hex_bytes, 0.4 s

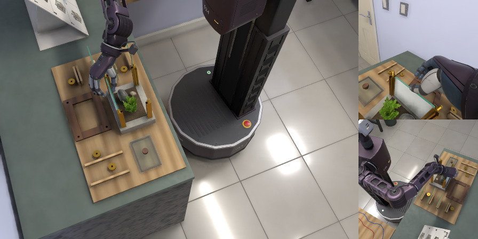R -196 1022 562, 17 88 -44, -81 -13 -57, 22, tips 12 22 105, 17 56 105, 3 57 105, -11 58 102, -23 59 92. Base. Camera 2066, 2 91 42, 100 -2 0

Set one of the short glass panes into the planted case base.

6497A95C78BC503843B96800800800800800800800800800800800800800800800800800800
